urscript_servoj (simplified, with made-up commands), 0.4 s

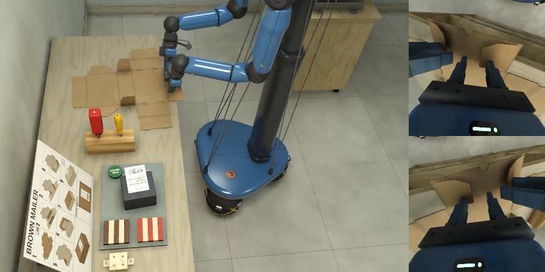R joints -12 -5 97 20 -80 10, 424 -65 43, 12 37 -92, -4 93 37, 44. L joints -19 -4 96 18 -78 18, 422 27 42, 13 -37 -92, 1 93 -37, 44. Torso joints 835. Base. Camera 608 1436 1463, -16 -60 -78, -98 17 7
right: servoj([-0.2101, -0.0881, 1.6929, 0.3488, -1.4041, 0.1743])
right: rq_move(134)
left: servoj([-0.3320, -0.0697, 1.6728, 0.3149, -1.3564, 0.3190])
left: rq_move(135)
set_torso([0.835])
set_base([0.000, 0.000, 0.0000])

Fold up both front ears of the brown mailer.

right: servoj([-0.1520, -0.0528, 1.7245, 0.3397, -1.4927, 0.1429])
right: rq_move(135)
left: servoj([-0.2661, -0.0431, 1.7122, 0.3129, -1.4471, 0.2774])
set_base([-0.001, 0.000, 0.0000])
